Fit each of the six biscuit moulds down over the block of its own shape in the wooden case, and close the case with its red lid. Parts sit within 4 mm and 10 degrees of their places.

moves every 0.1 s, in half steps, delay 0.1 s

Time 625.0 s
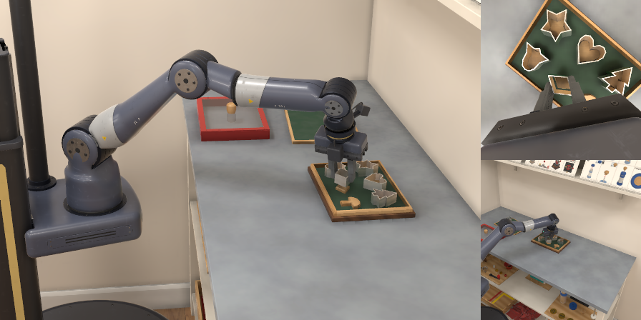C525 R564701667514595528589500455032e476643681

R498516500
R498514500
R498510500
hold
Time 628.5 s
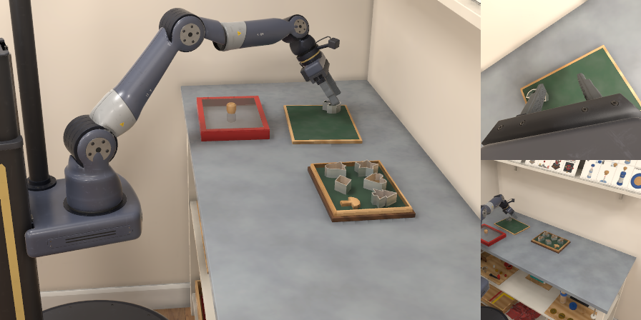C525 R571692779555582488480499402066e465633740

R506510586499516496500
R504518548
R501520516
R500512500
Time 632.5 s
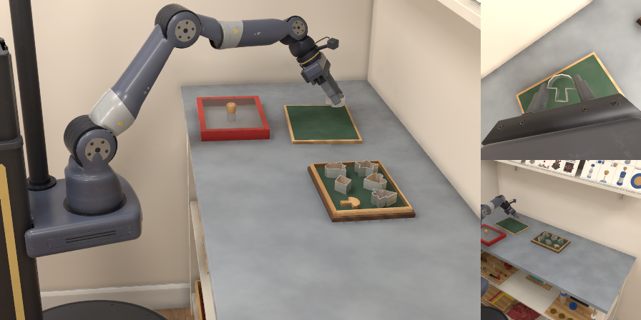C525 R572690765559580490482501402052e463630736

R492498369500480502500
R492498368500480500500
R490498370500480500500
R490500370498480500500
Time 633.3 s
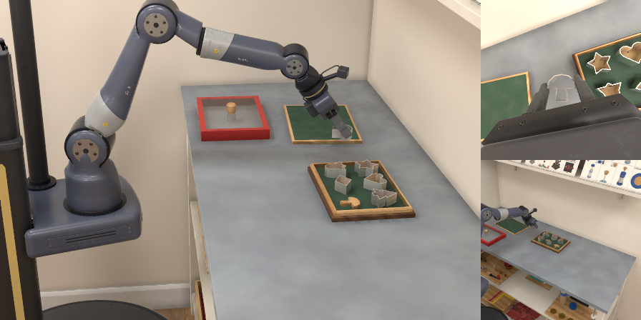C525 R570690708559580509513501401052e454618707

R492500369498480500500
R492498369500480500500
R494498367500482500500
R494502369498484500500
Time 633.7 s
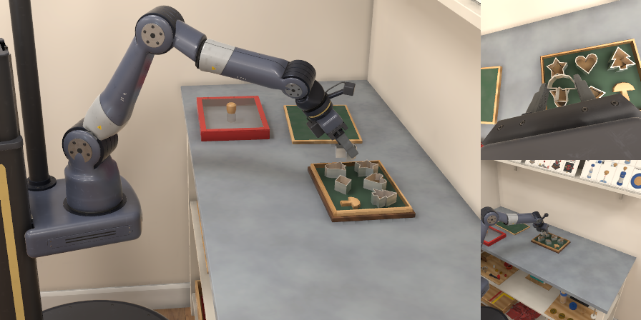C525 R569690679557580517528501404052e456621694

R493506375498484500500
R493516388500488500500
R495528412500492498500
R497534446
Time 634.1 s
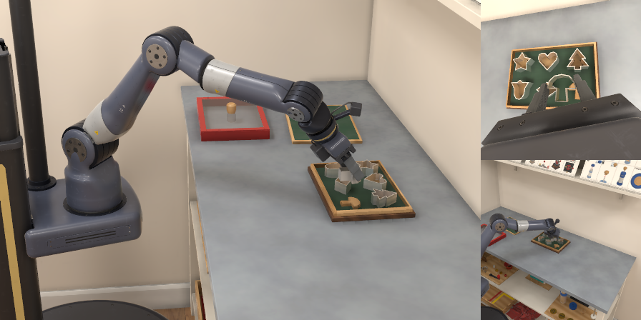C525 R568693653555581523538501407052e462629680

R498530478500500500500
R497522494
R498516498
R498508502
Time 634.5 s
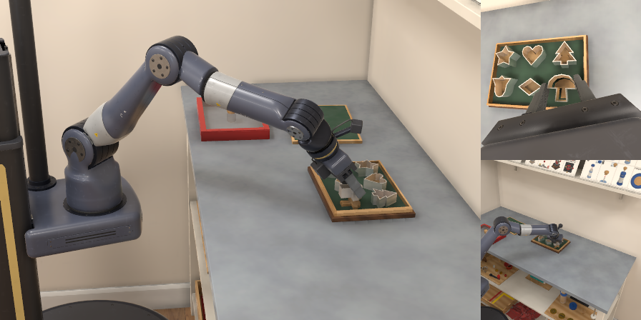C525 R568699648555581523539500408052e464633675

R498502502
R498500502
hold
hold
hold
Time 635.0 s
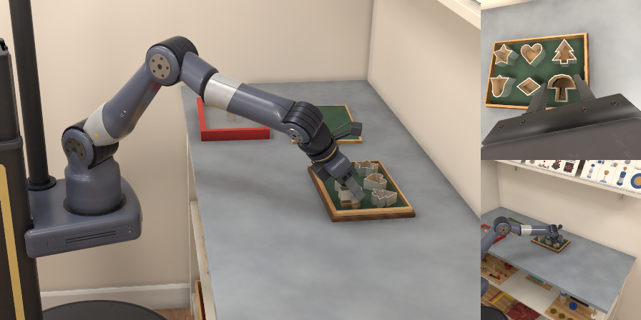C525 R568700648554581523539500408052e464633675

R500504498500500498500
R501510496
R500514498
R498514500
R498514500
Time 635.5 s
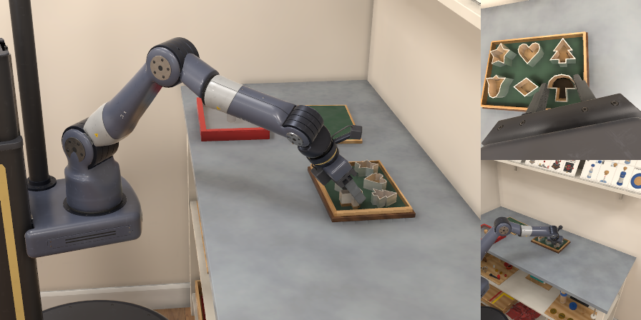C525 R568702648555580523539500408052e465634675

R498510500
R498504500
hold
hold
R498502500500500500510
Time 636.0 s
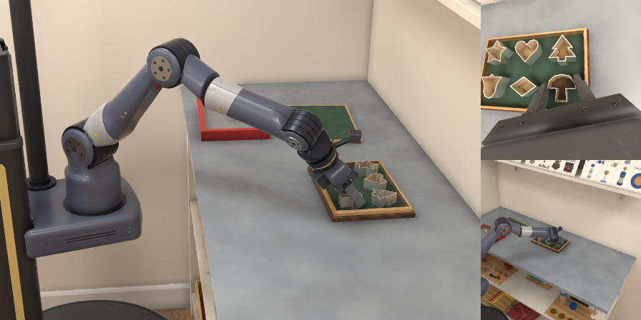C525 R568704648555580523539500408052e465634675

R498502500500500500506
hold
hold
R500488500
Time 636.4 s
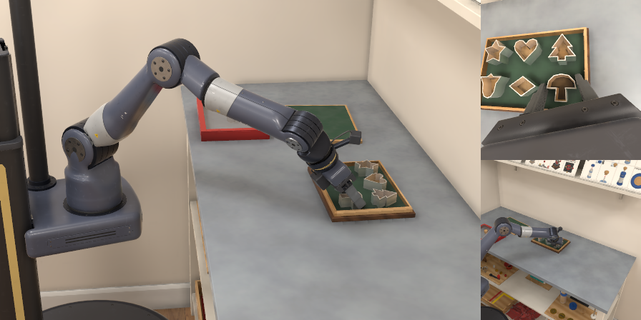C525 R568705648555580523539500408058e465634674

R500472500
R494450511500502500500
R483424529498502502500
R469420556497504505496
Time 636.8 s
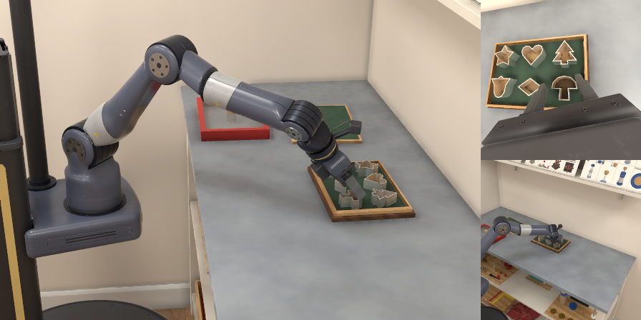C525 R567694650555581522538500407058e462630677

R454444587497506507500
R443468607497506509493
R438486614498506511500
R436496616498508511497
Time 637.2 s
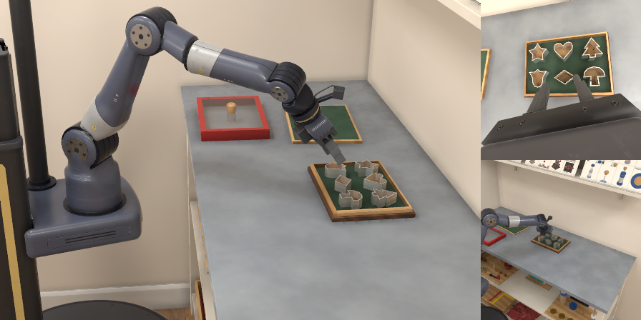C525 R557686669552584518534500406049e452620688

R436500614496508511500
R438498614496508511495
R438498614498508512500
R436500616498508512500
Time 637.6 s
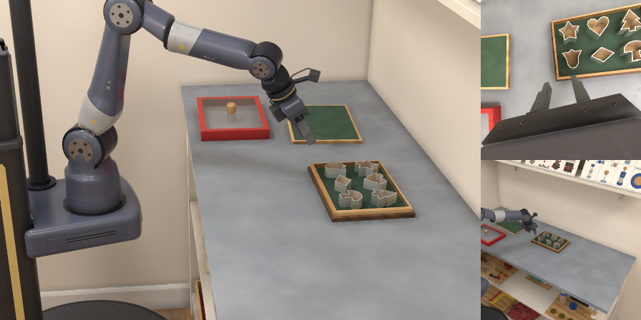C525 R541686697545588512527499404041e435610703

R438500614498508512500
R438498616498508512500
R438498614498508512500
R438500616500508512500
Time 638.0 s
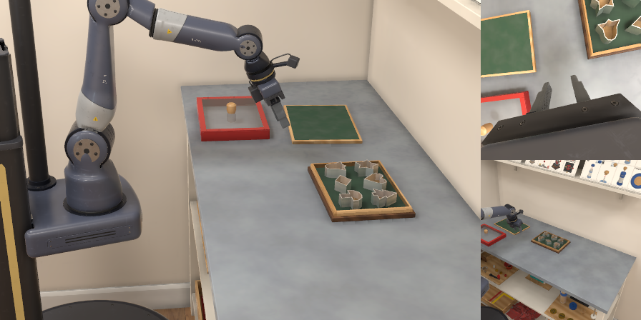C525 R527686722538592507520499402041e424607710

R438500614500508512500
R438500616500508512500
R440500614500506510500
R440500614500506510500
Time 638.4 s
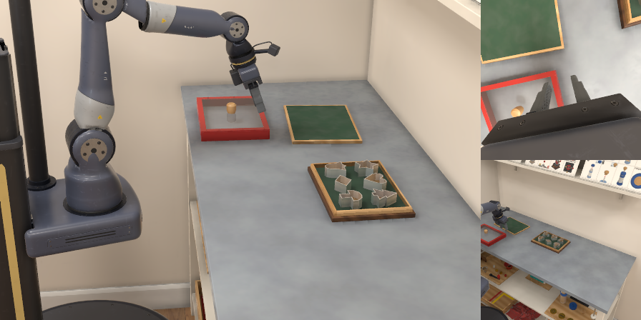C525 R515686744531595504515499401041e421607712

R438500616502506510500
R442504611501506508500
R447510604501504508500
R459518580501502506500
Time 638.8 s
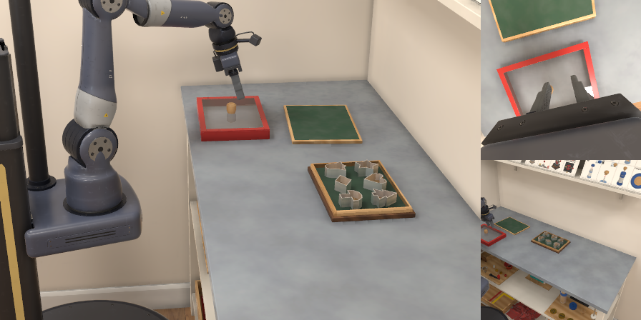C525 R501687768526597502510499401041e421607717

R477524544
R492524513
R498516502
R500508500
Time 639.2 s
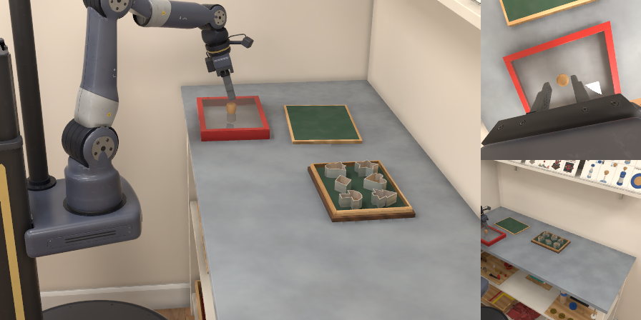C525 R497692777524597502510499400041e423608721

hold
hold
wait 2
R502500498
hold
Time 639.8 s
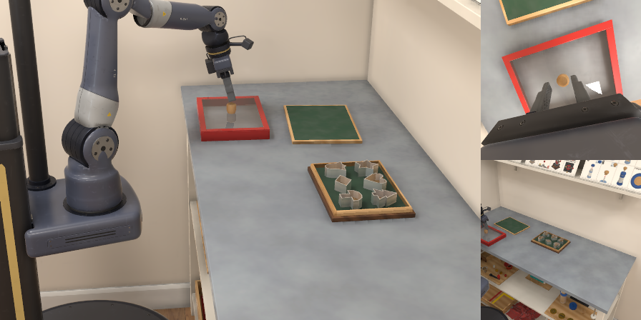C525 R497692777524597502510500400041e423608722

R501500496
hold
hold
hold
R500508498501500496500
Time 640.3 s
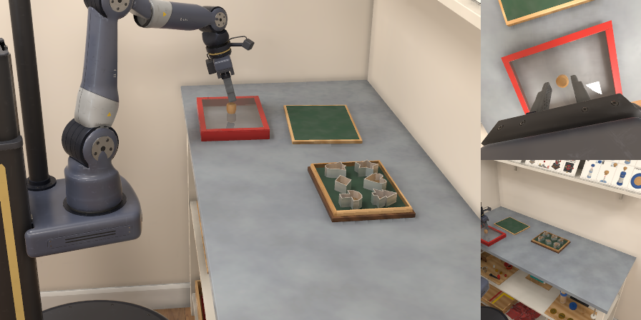C525 R497693777524597502510500400041e423608722

R502520498501500494500
R499528496501500496500
R500530498
R500526498500500498500
